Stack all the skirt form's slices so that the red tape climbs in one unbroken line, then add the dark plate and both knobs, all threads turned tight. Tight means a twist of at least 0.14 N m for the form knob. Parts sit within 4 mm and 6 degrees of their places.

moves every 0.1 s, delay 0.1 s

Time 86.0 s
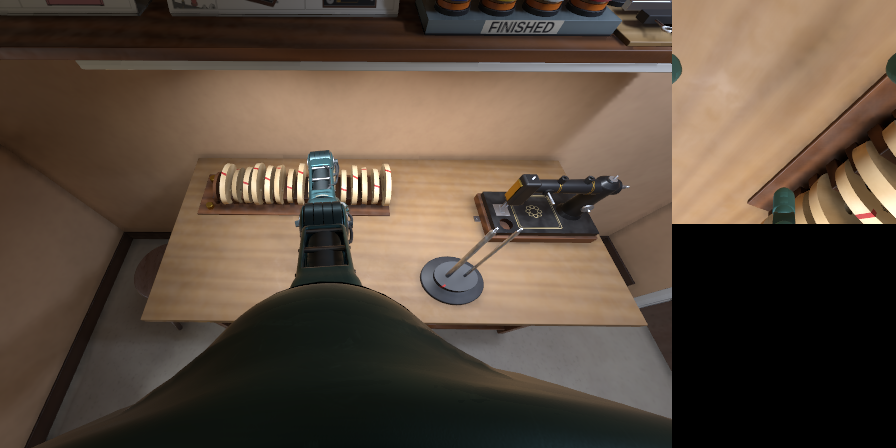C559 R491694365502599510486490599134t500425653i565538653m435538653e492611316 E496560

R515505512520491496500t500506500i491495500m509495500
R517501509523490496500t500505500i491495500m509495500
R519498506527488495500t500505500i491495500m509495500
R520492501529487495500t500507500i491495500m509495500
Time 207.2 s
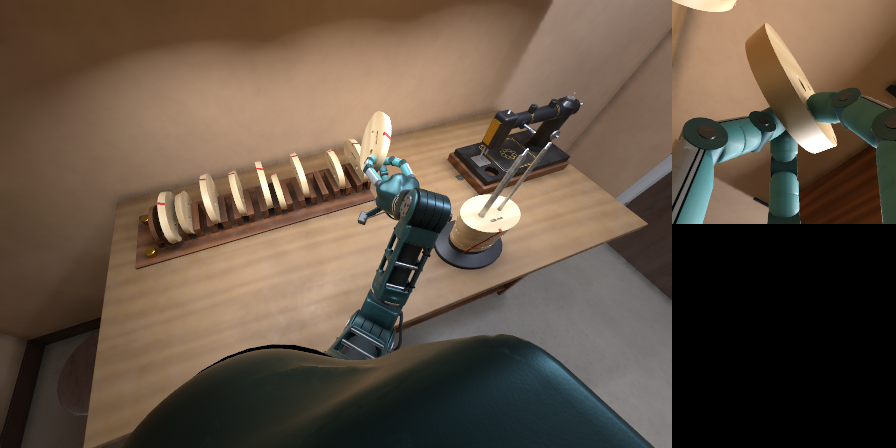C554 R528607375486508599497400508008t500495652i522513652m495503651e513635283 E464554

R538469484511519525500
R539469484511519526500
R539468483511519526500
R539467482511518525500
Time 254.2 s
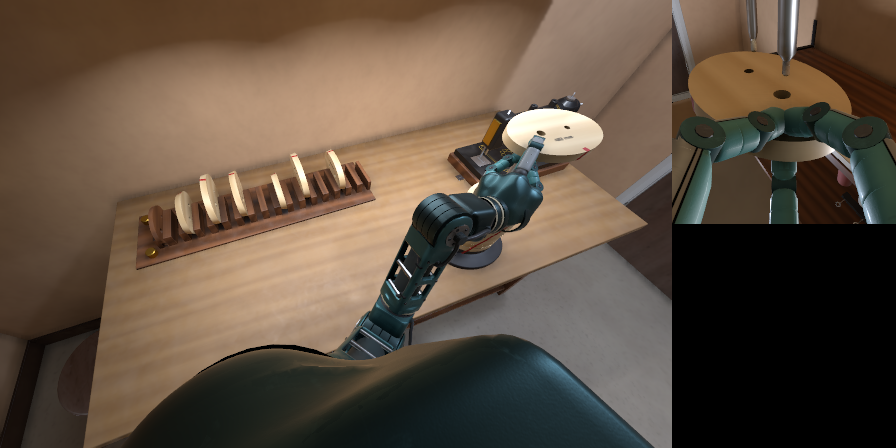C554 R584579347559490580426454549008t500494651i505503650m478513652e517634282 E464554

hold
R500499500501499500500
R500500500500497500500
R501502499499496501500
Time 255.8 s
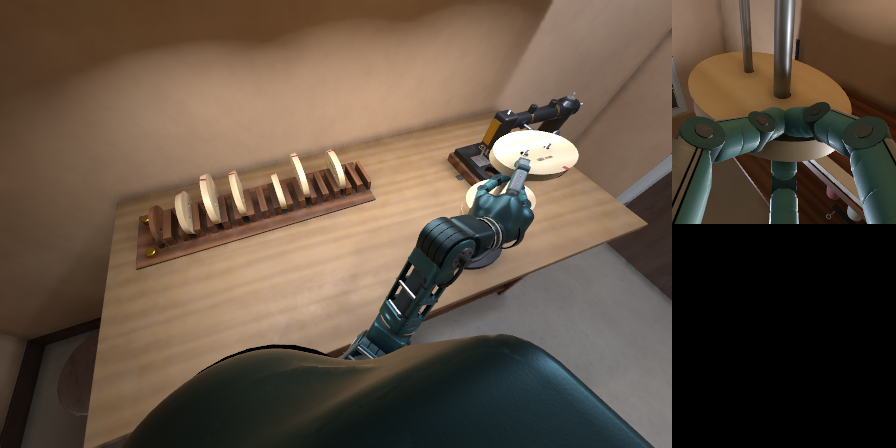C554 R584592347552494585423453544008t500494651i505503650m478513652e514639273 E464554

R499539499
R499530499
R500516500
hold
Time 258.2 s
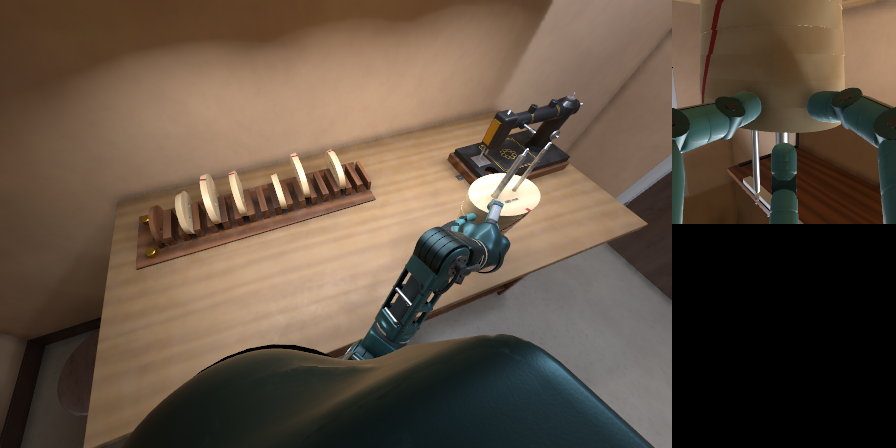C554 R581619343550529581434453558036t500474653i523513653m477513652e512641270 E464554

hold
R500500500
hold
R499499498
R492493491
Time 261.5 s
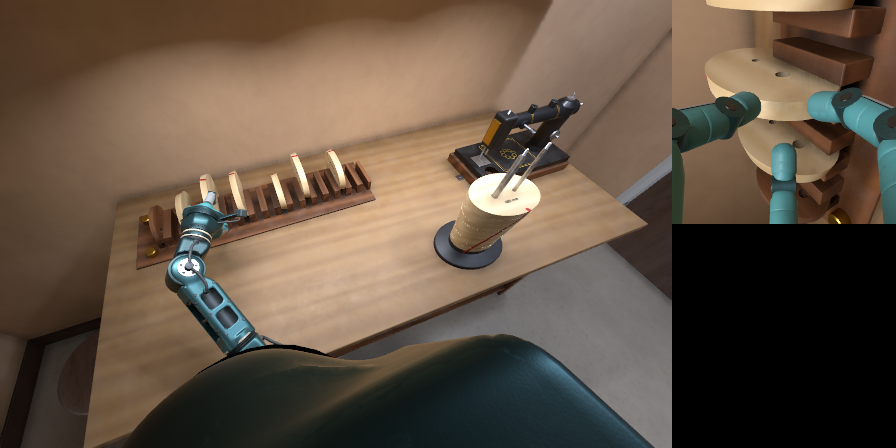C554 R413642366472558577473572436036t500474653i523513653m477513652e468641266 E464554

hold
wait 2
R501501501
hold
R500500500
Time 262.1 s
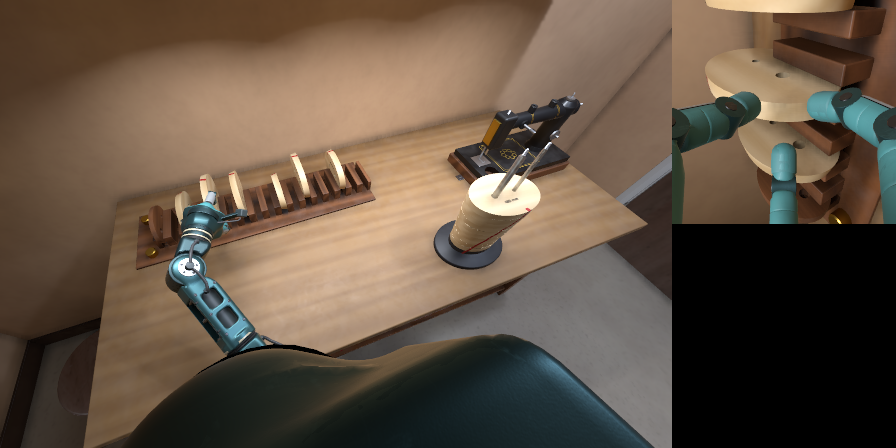C554 R413642366472558577472572436036t500474653i523513653m477513652e469641266 E464554

hold
R498502503
R496508508501500500500
R495510512
R495510512
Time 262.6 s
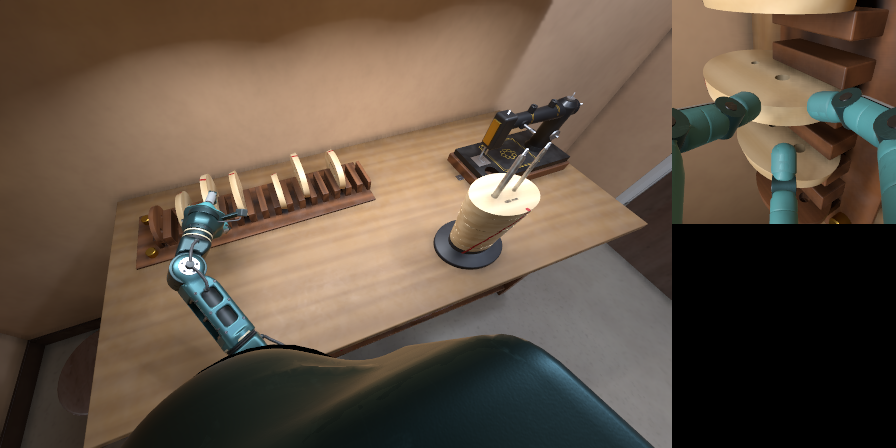C554 R412644368472557577472572437036t500474653i523513653m477513652e468641267 E464554

R496508511
R497507510
R498505507
hold
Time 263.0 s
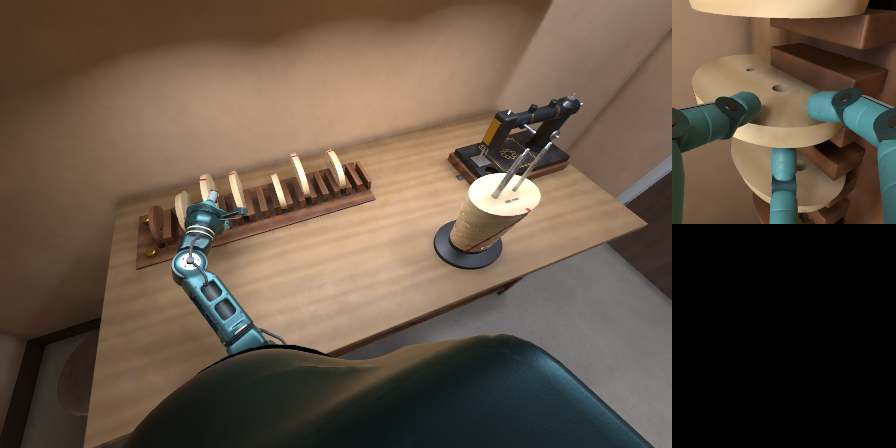C554 R410648372472557577472572437036t500474653i523513653m477513652e466639269 E464554

hold
R500500500
hold
Rt500505500i495497500m504497500
hold
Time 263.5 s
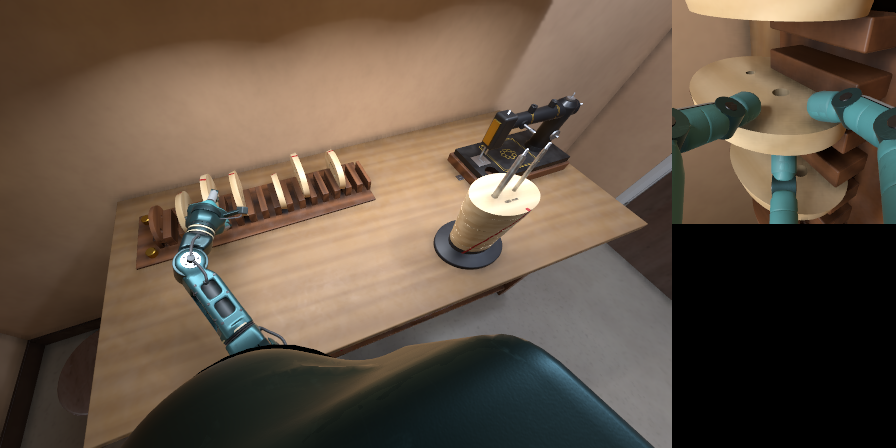C554 R410648373472557577472573437036t500474653i523513653m477513652e466639270 E464554

R500499500500499500500t500505500m504497500
Rt500505500i495497500m505497500
R501500500t500505500i495497500
Rt500506500i499500500m500500499
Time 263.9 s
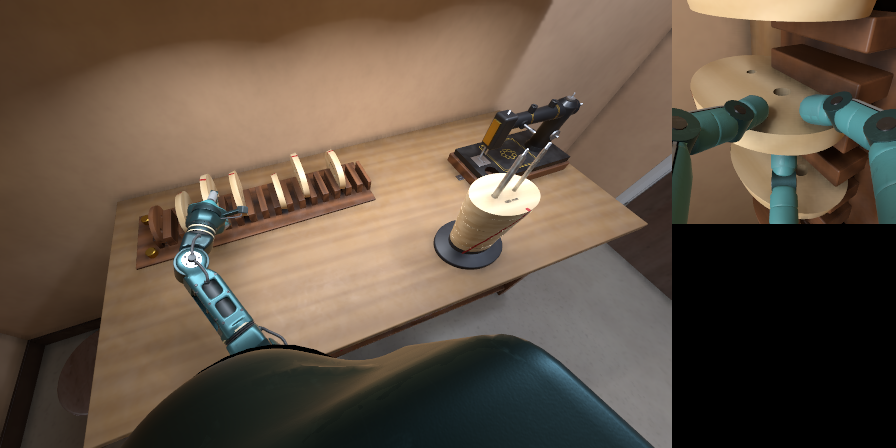C554 R410648373472557577473572437025t500480653i518510653m481511653e466639270 E464554

R500500500500499500500t500506499m500500499
R500500501t500507499
R500500501500498500500t500507499
R501500500500498500500
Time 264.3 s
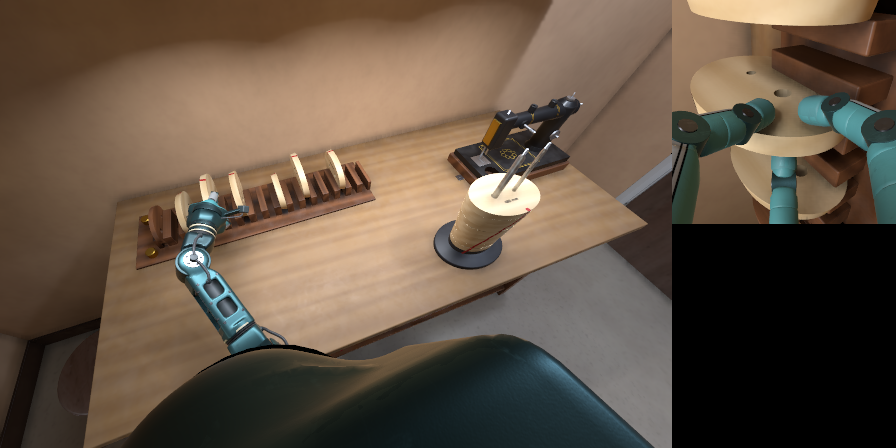C554 R410648373471557577474572436023t500485653i517510653m479512653e466639270 E464554

R501501500500497501500t500507499
R501500501500496501500t500507499
R501500502500496501500t500507499
R501500502499496501500i499499500
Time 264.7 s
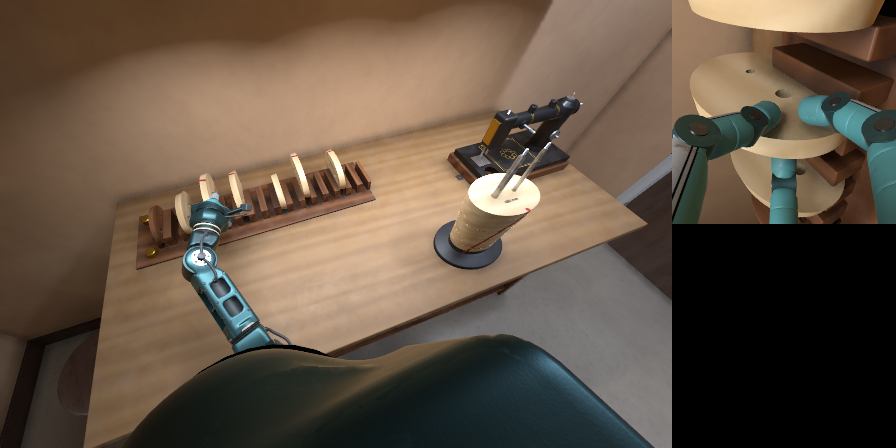C554 R411648374467557575476572435021t500489654i517510653m478513654e468640270 E464554

R501501501t500513492i484491491m518490491
R501501500500498500500t500523484i471483480m532482480
Rt500526481i470483476m536479475
Rt500520487i484491488m531482481
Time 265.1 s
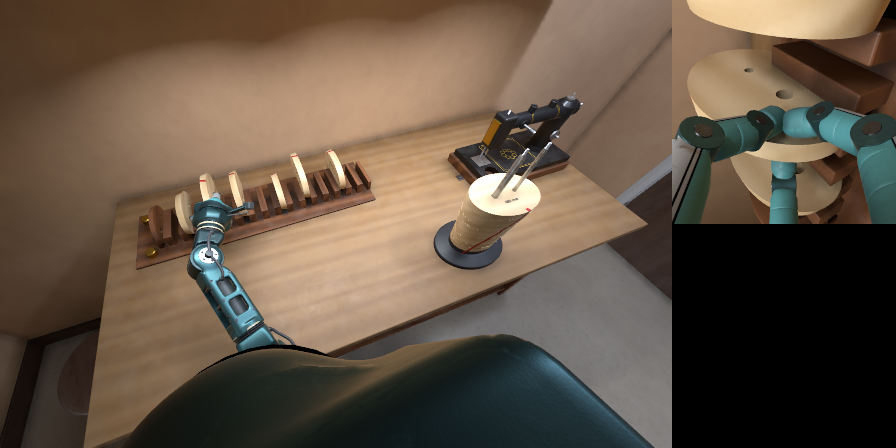C554 R411648374463557574478572434009t500494651i506504647m478513653e470640269 E464554

R501496497
R503490490502500501500t500518488
R507481480505500502500
R510473471507500502500
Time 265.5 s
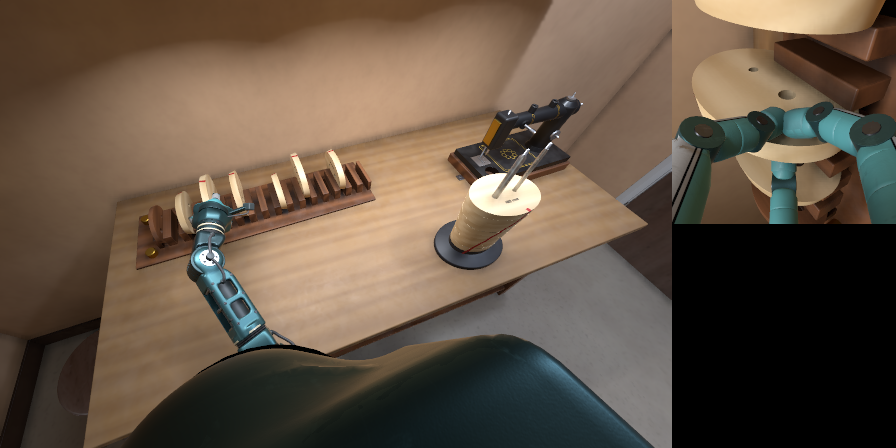C554 R412646371463555575477573435009t500494651i506503647m478513653e471641268 E464554

R512466464508500503500
R514461458510500504500t500521486i481489486m534480478
R524461463509502506500t500524483i478487482m537479474
R540464476507507510500t500526481i476486479m540477470
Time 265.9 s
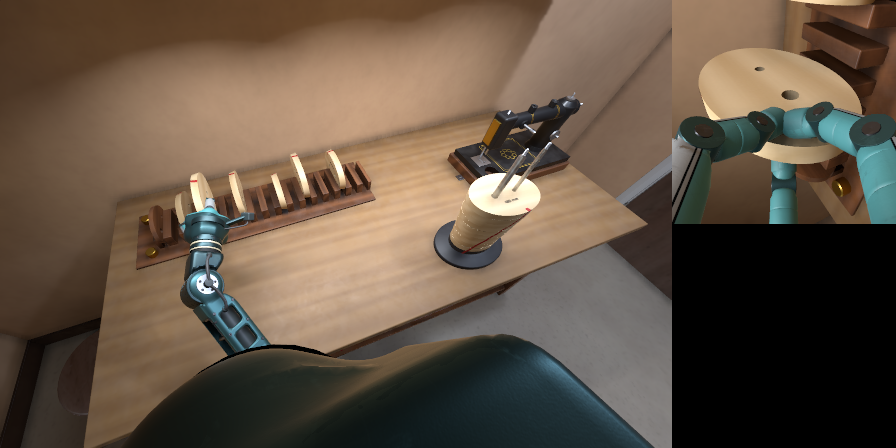C554 R418631356460544581474579444009t500494651i506503647m478513653e478645258 E464554

R554468490505511513500
R563471501503514516500
R567473507503515518500
R567473509504516518500
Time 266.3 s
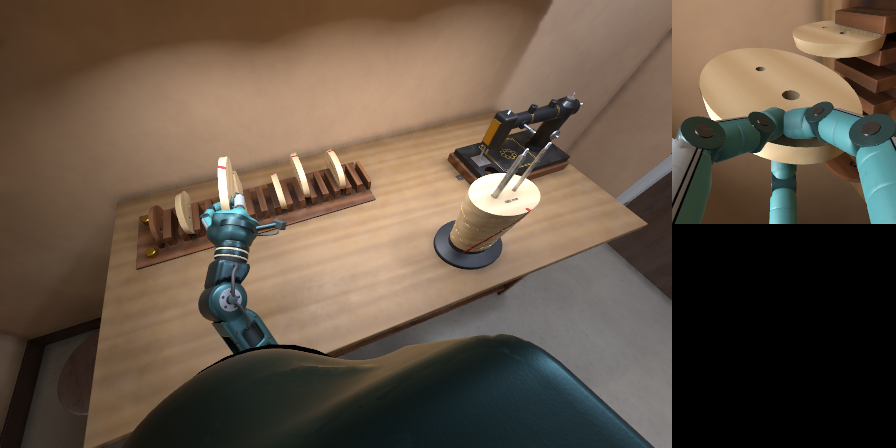C554 R441617352467531589450574455008t500495651i506503647m478513653e486647250 E464554

R566472508505516518500
R567472508506516519500
R568473507506516519500
R568475505507516519500
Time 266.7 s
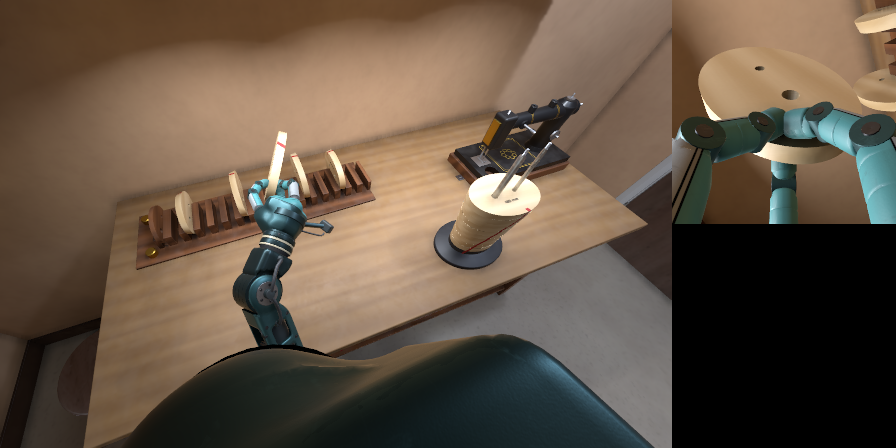C554 R470606356480518596424559474008t500495650i506503647m478513653e489647249 E464554

R568477503507517519500
R569478501508517520500
R570479499509517520500
R570479497509517519500
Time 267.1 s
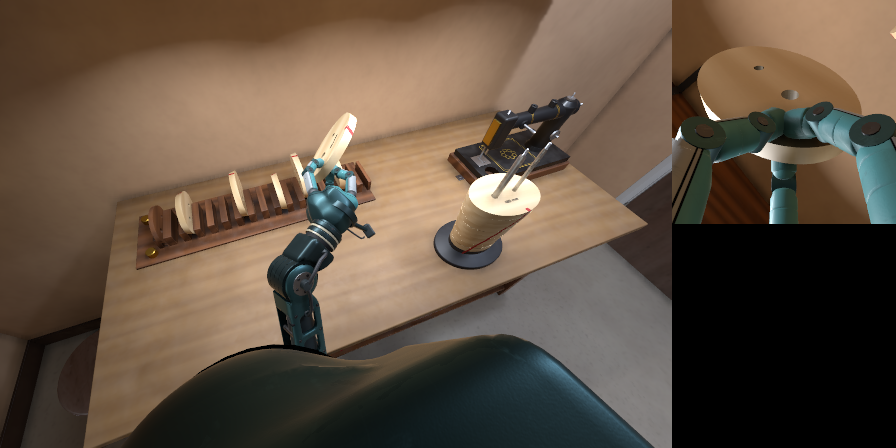C554 R499596357500505600407536498008t500495650i506503647m478513653e489647253 E464554

R569478496510517518500
R568476495511516517500
R568475494512515516500
R568475493513514515500
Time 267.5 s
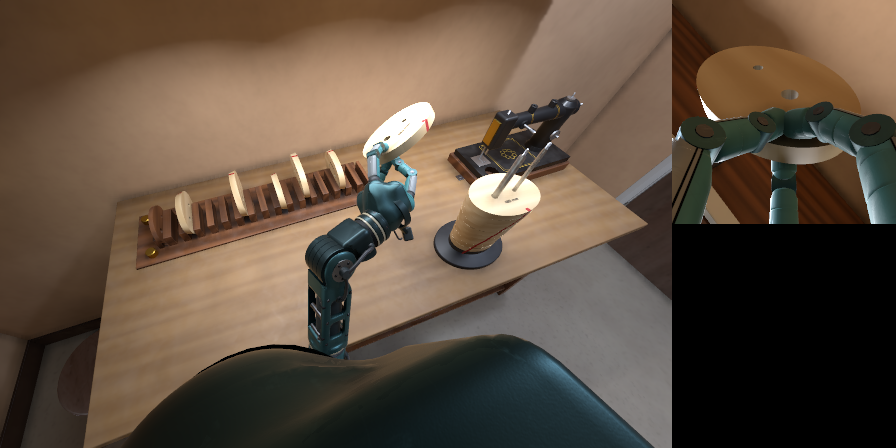C554 R528586355522493597403510523008t500495650i506503647m478513653e493645263 E464554

R569478493513514515500
R570481492512514516500
R570487491511513518500
R570496491510512520500
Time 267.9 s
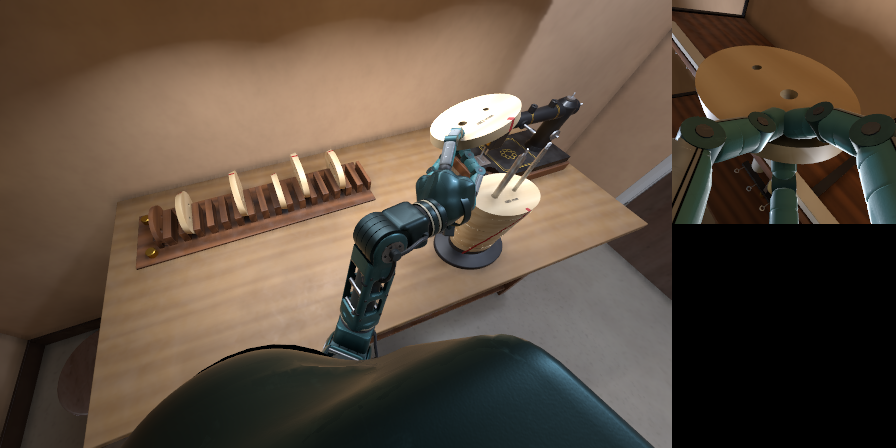C554 R558577351543484589410482540008t500495650i506503647m478513653e503641275 E464554

R562503491508510520500
R548507492505508517500
R529507495503505511500
R512504498
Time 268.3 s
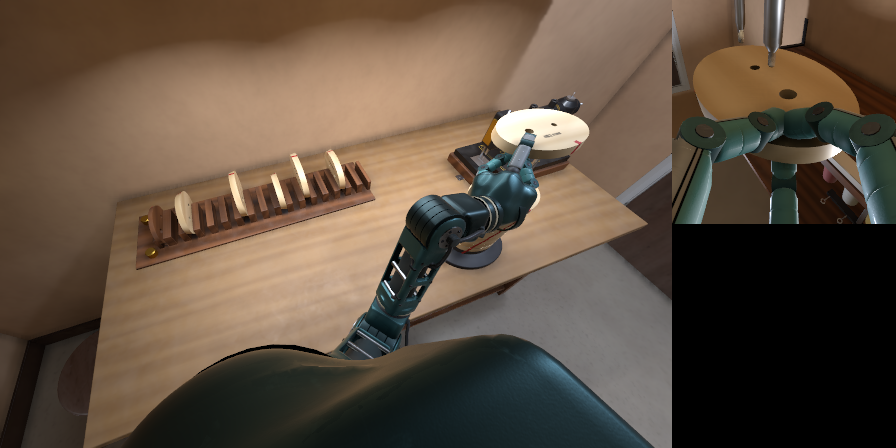C554 R582579348557489581424456548008t500495650i506503647m478513653e516635281 E464554

R502501499500501501500
R499499500
hold
R502501500501499499500
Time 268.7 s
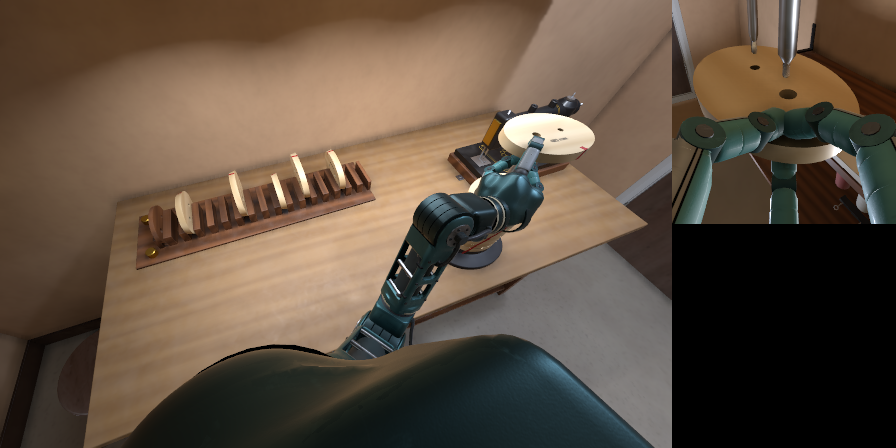C554 R584579348559490580426454549008t500495650i506503647m478513653e518634282 E464554

R504503499502496498500
R504506499502496498500
R502508499
R500510499
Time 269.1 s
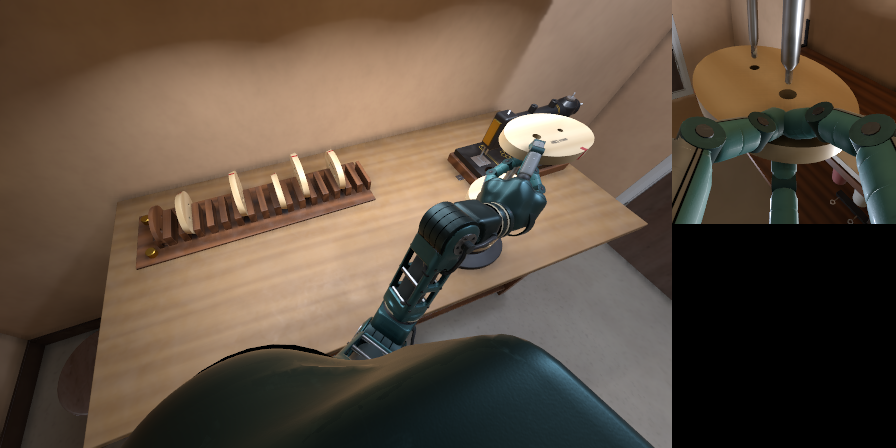C554 R585581348555488582423454545008t500495650i506503647m478513653e518635279 E464554

R499511500
R499512500
R500515500
R500522499
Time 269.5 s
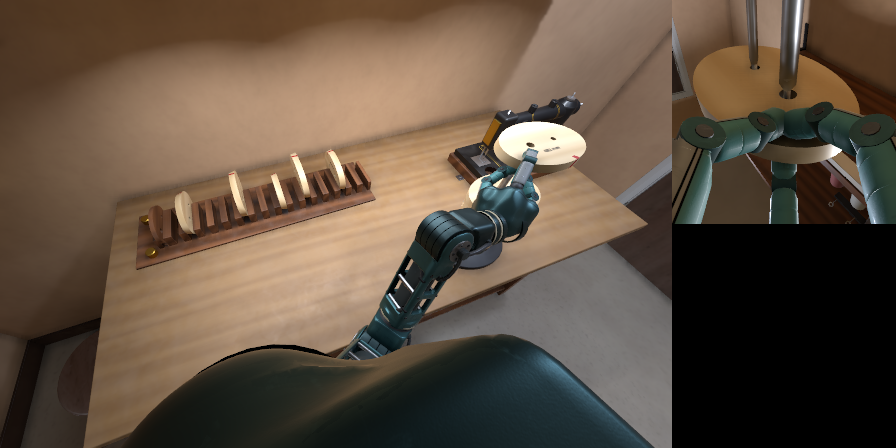C554 R585586347555488583423455545008t500495650i506503647m478513653e515637276 E464554

R500532499
R500537500
R500535500
R499525499
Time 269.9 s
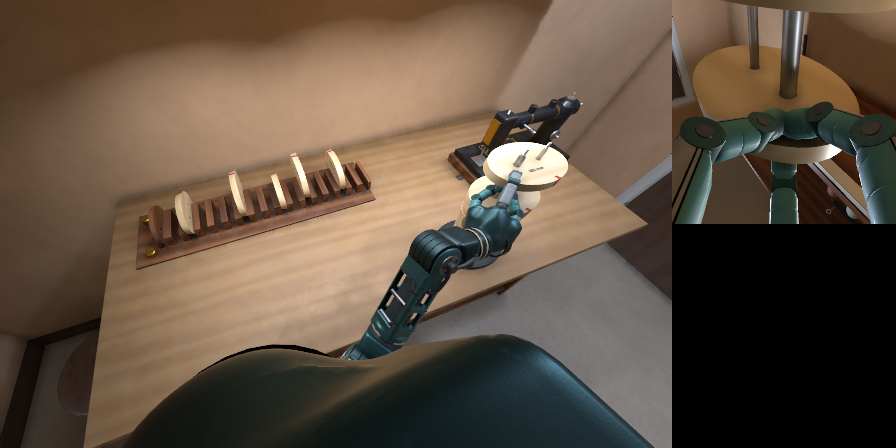C554 R585600348555488583423455545008t500495650i506503647m478513653e510641269 E464554

R499512499
hold
hold
hold
R500499500
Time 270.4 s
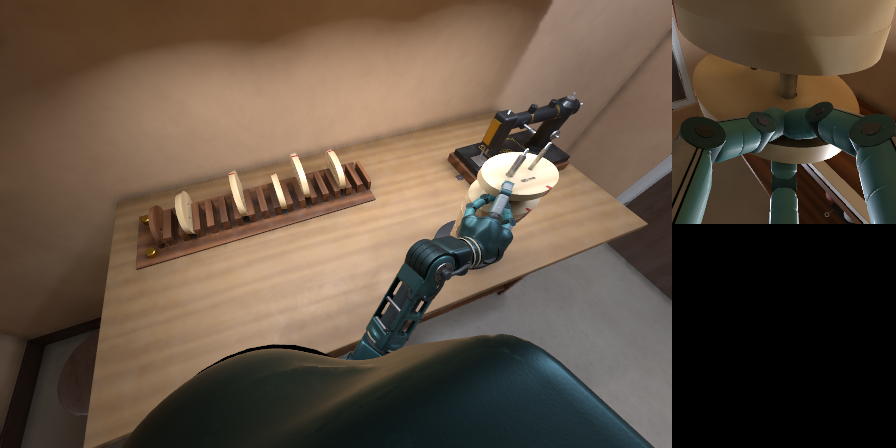C554 R585605347555488583423455545008t500495650i506503647m478513653e507643265 E464554

hold
R500498499
hold
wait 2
R500503500499500501500t500522484i479488483m537479474
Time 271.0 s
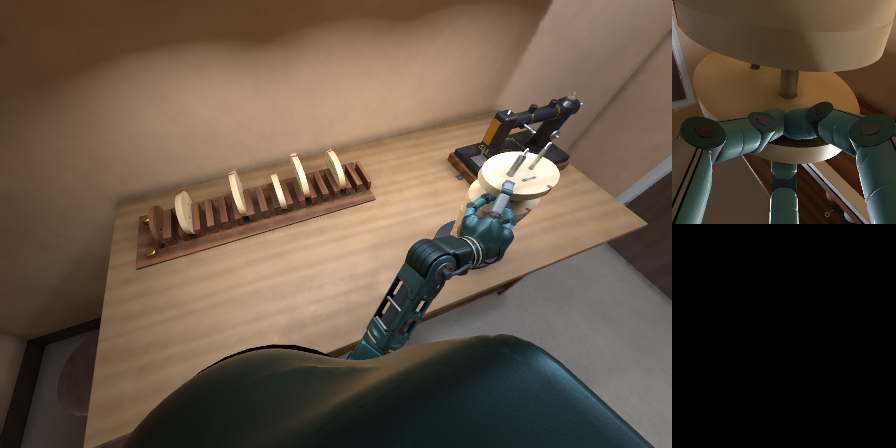C554 R585604347555488583423455545008t500495650i506503647m478513653e508643265 E464554

R499507499498500502500t500506494i493496495m524486487
R499508499497500503500t500486501i510506504m506496497
R499507499496500503500t500480502i517510506m500500499
R499505499495500504500t500478502i519511506m499500499
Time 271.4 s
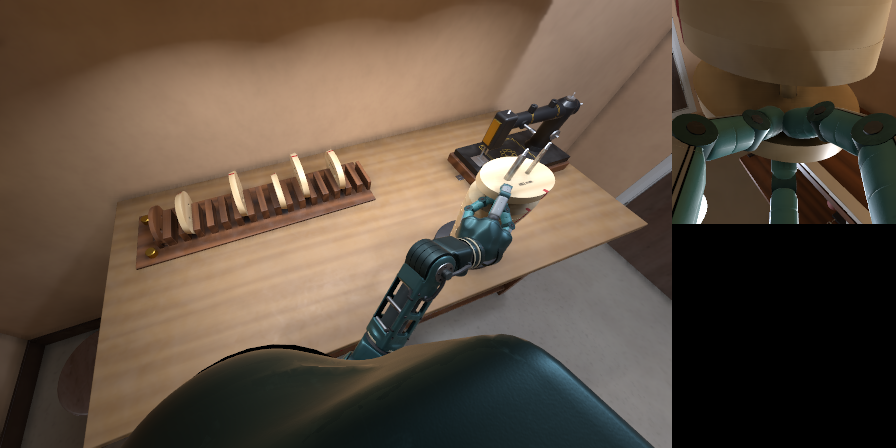C554 R585607347555493583425454546015t500489650i509505648m478513653e507643265 E464554

R499504498495500505500t500483502i516509504
R499503499494500506500t500494500i506504501
R499502499493500506500t500501500i500500501
R499501500492500506500t500507498i491495497m507496498
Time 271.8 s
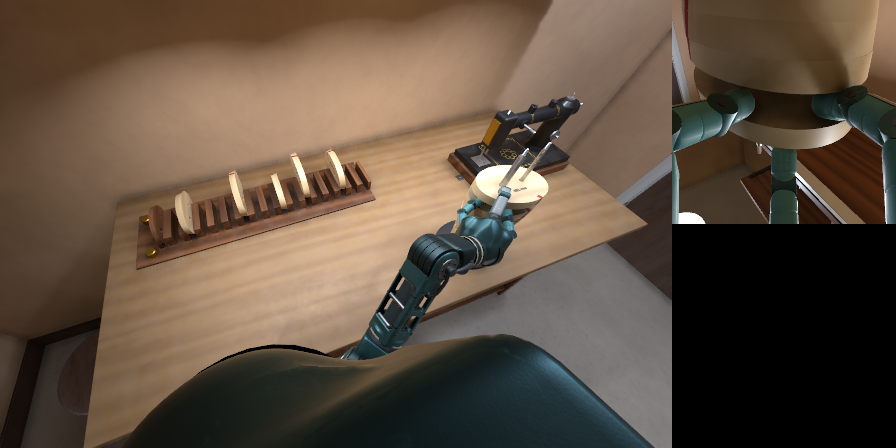C554 R584609347556504583428452550041t500469652i526515653m477513652e509642267 E464554

R500501500491500507500t500515495i480489491m517490492
R500500499491500508500t500518492i476486486m523487487
R499498498491500508500t500509497i487492494m512493494
R497498495491500507500t500500501i495497499m507496498
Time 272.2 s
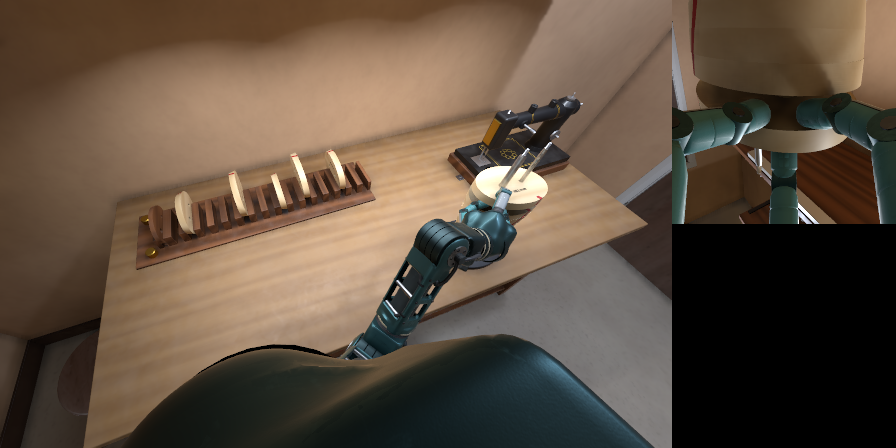C554 R584610346554520582433452556021t500482648i515509649m482510650e513639272 E464554

R495497491491500507500t500497502i497499500m506497498
R493497488491500507500t500497501i498500499m506497498
R493499488492500506500t500497501i499501499m505497498
R496505493495500503500t500494502i507504501m495503501
